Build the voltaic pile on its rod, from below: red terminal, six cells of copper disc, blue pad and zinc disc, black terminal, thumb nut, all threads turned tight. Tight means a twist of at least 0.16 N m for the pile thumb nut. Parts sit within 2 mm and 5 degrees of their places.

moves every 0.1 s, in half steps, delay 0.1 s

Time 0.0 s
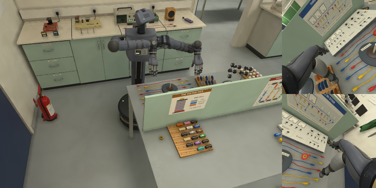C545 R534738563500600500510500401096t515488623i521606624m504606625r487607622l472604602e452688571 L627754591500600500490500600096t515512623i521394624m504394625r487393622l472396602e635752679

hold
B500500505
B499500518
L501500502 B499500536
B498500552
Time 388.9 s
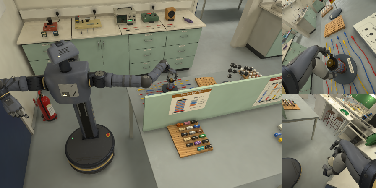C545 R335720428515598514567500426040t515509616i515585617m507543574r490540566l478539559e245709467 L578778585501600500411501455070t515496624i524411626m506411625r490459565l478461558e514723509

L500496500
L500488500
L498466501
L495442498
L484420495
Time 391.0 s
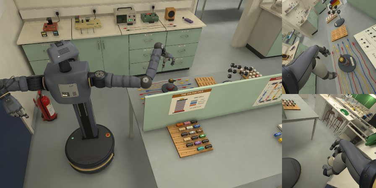C545 R335720428515598514567500426040t515509616i515585617m507543574r490540566l478539559e245709467 L564736580501600500411501455070t515496624i524411626m506411625r490459566l479461559e514722507

hold
hold
hold
hold
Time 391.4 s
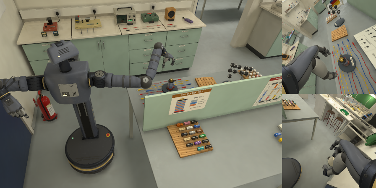C545 R335720428515598514567500426040t515509616i515585617m507543574r490540566l478539559e245709467 L564736580501600500411501455070t515496624i524411626m506411625r490459566l479461559e514722507

done
